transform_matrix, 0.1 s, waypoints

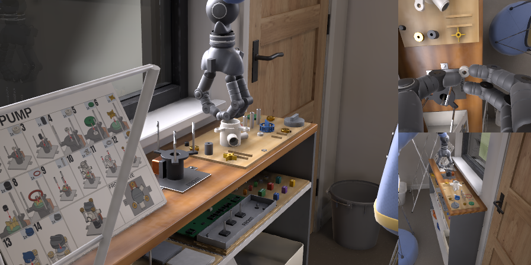R 576 100 1004, 0 0 -100, -100 8 0, 6, tips 0 -17 159, 15 15 160, -15 9 159. Camera -175 1274 1427, 54 -78 -32, -82 -57 0
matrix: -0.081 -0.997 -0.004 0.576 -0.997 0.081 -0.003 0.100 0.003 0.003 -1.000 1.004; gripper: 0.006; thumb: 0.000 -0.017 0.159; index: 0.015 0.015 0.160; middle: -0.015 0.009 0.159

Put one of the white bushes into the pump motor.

matrix: -0.495 -0.869 -0.002 0.595 -0.869 0.495 -0.008 0.127 0.008 -0.002 -1.000 1.013; gripper: 0.000; thumb: 0.000 -0.015 0.158; index: 0.015 0.010 0.159; middle: -0.015 0.008 0.159
